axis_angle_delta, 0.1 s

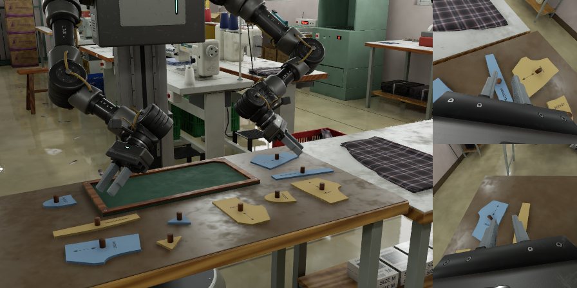R 610 -247 110, 40 -68 -61, -87 -50 0, 32. L 457 362 86, 41 63 -66, 83 -55 -1, 32. Camera 1723 -382 563, -89 33 -30, 35 94 -1

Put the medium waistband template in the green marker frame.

right position: -1.5 -0.1 -1.1; rotation: 0.23 0.10 -0.97 8.3
left position: 0.1 -0.1 0.0; rotation: -0.42 0.14 -0.90 0.1
